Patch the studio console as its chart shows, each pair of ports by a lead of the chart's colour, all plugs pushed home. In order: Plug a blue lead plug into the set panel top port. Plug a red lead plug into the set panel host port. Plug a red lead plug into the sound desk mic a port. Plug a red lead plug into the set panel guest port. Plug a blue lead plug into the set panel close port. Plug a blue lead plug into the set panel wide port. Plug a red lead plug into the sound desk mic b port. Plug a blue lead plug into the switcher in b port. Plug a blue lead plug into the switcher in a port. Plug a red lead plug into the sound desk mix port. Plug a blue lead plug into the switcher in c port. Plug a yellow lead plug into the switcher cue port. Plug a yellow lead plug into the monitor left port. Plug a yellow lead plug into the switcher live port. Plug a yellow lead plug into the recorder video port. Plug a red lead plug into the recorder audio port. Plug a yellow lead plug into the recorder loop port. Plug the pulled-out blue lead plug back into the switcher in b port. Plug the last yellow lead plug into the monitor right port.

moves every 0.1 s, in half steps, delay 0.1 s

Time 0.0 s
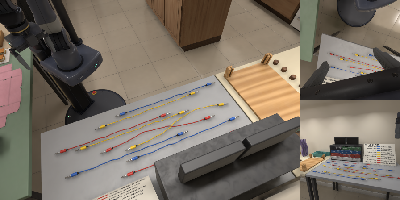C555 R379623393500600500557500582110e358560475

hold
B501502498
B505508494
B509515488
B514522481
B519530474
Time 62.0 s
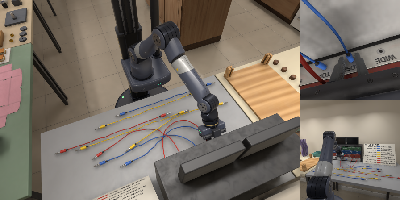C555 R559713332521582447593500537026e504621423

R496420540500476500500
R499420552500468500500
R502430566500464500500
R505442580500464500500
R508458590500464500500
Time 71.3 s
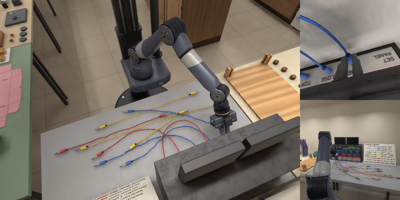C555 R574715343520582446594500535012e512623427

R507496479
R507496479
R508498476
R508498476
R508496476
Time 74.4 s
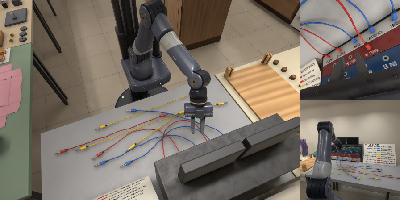C555 R530689339498582443600500496026e490606439

R393500496500522500500
R393504496500522500500
R393508496500524500500
R394510495500524500500
R396510494500522500500
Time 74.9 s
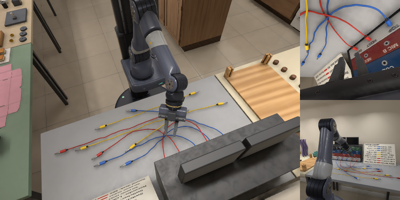C555 R501690338486582445597499474026e481603441

R394514495501522502500
R396516494501522502500
R394518495500522500500
R394520495498522501500
R396520494498522501500
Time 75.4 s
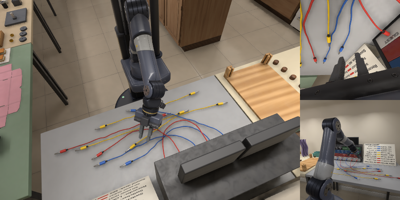C555 R472695336475582449589500455026e474604438

R396522494500522500500
R398524493501522502500
R397528491501522502500
R400528492500522500500
R399530495498524501500
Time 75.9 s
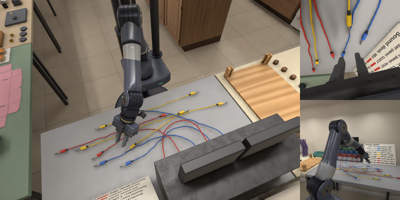C555 R444703333465582456578500438026e467607430

R403530495498522501500
R416532493500522500500
R428532496500520500500
R450526498501516502500
R470516499499512503500
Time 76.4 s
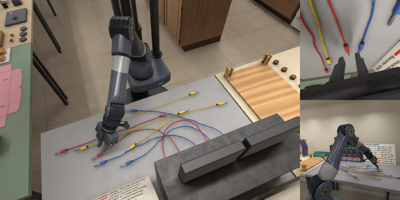C555 R423711331457582463565500424026e459613421

hold
R498500501
hold
hold
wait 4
R497518495500502500500
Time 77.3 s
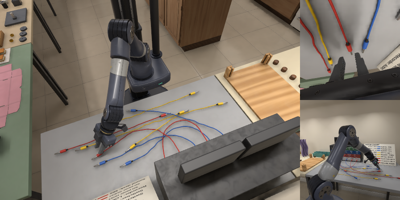C555 R421712331455582464563500422026e459614420

R493538490500506500500
R491542491
R493532495499502498500
R495520498
R497514499
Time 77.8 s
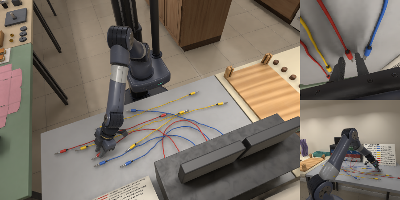C555 R420720329454582465561500421026e458619415

hold
hold
R500500500500500500473
hold
hold
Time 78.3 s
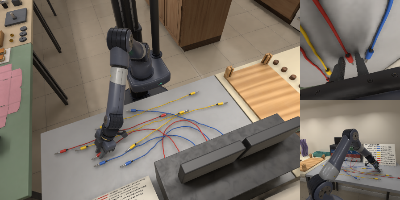C555 R419722329454582465561500420018e457620414

hold
hold
hold
R515478504500492500500
R536454504500484500500
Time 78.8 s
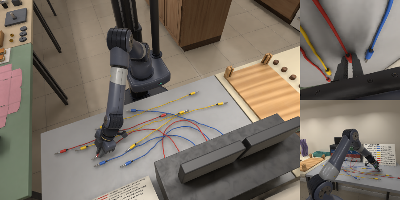C555 R421721329455582464562500422012e458619415

R557442507500476500500
R574448510500472500500
R589452511500468500500
R595458510500468500500
R599462510500470500500
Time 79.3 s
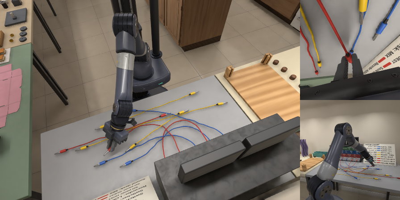C555 R442707331466582453581500441012e465609427

R601468509500470500500
R601472509502470499500
R604472510502468499500
R603476509499468498500
R605478508499468498500
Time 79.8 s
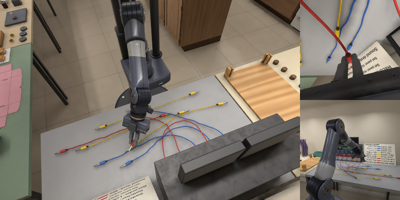C555 R470699334481582446594501467012e473604436

R603480509500470500500
R606482507500470500500
R608486506501468497500
R604490506501470497500
R605492503500470500500
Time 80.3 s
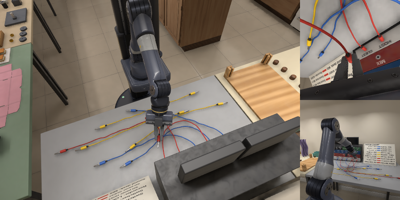C555 R499695336497582443600500496012e479604440

R606498500500468500500
R602504498499468498500
R594512495499470498500
R578520490499470498500
R556526487500472500500
